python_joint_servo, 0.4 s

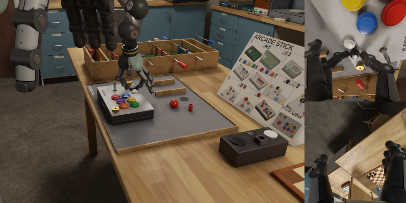R joints -39 139 48 111 -73 32 61, 493 -265 417, 0 0 -100, 0 100 0, 126, tips 0 -75 145, 23 74 147, 0 74 147, -23 74 147. L joints 64 73 -97 114 -73 -28 141, 346 438 75, -4 22 -98, -98 -18 0, 23, tips 0 20 144, 23 -79 145, 0 -21 146, -23 -77 145. Torso joints 852. Base. Camera 655 -545 507, -20 88 -44, 97 23 2
right.servo_j([-0.682, 2.425, 0.845, 1.937, -1.277, 0.561, 1.064])
right.gripper.move(0.126)
right.move_thumb(0.000, -0.075, 0.145)
right.move_index(0.023, 0.074, 0.147)
right.move_middle(0.000, 0.074, 0.147)
right.move_ring(-0.023, 0.074, 0.147)
left.servo_j([1.115, 1.277, -1.691, 1.994, -1.282, -0.489, 2.468])
left.gripper.move(0.023)
left.move_thumb(0.000, 0.020, 0.144)
left.move_index(0.023, -0.079, 0.145)
left.move_middle(0.000, -0.021, 0.146)
left.move_ring(-0.023, -0.077, 0.145)
torso.move(0.852)
base.move(0.000, 0.000, 0.000)

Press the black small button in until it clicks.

left.servo_j([1.135, 1.311, -1.666, 2.036, -1.287, -0.513, 2.475])
left.gripper.move(0.028)
left.move_thumb(0.000, 0.023, 0.144)
left.move_index(0.023, -0.095, 0.136)
left.move_middle(0.000, -0.022, 0.146)
left.move_ring(-0.023, -0.092, 0.137)
